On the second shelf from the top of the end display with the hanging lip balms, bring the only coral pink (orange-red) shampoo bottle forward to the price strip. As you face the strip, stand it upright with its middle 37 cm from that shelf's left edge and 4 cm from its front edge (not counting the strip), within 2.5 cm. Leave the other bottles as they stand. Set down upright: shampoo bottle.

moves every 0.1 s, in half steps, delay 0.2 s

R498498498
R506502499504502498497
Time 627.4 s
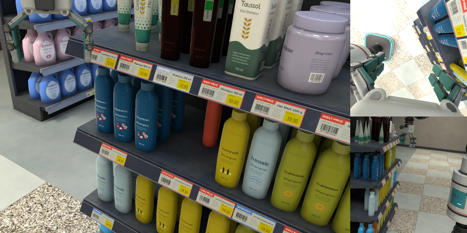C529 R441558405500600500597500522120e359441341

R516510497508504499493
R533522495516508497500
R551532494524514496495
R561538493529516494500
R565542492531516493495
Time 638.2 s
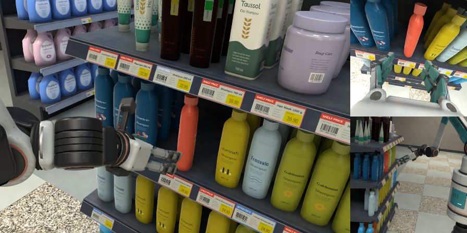C529 R496605393545555571584501446084e418477339

hold
hold
R498498500
hold
hold
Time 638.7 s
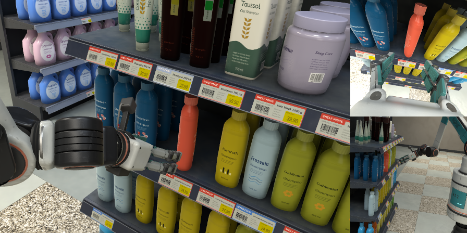C529 R496605393545555571584501446084e418477339

hold
hold
hold
hold
hold
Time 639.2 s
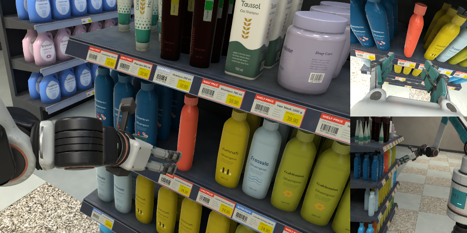C529 R496605393545555571584501446084e418477339

done
